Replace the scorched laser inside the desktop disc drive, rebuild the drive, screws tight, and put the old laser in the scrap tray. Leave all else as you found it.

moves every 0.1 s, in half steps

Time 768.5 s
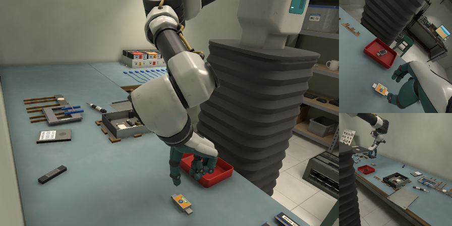C523 R518583360500600500580500560036t515521624i524572625m507572625r490540566l479539560e499501415

hold
R500528508
R500562510
R504580510
R504572508
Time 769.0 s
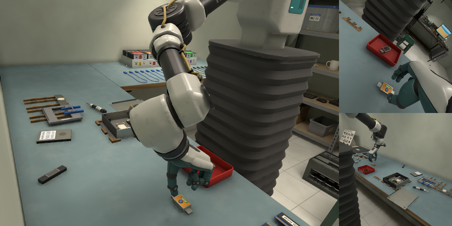C523 R517593362500600500580499560036t515521624i524572625m507572625r490540566l479539560e505511415

R504550508
R504526504
R502506502
hold
hold
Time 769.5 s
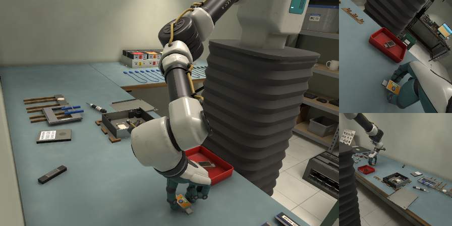C523 R518601363500600501580500560036t515521624i524572625m507572625r490540566l479539560e511517415

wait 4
R502494500
hold
R502496502
hold
hold
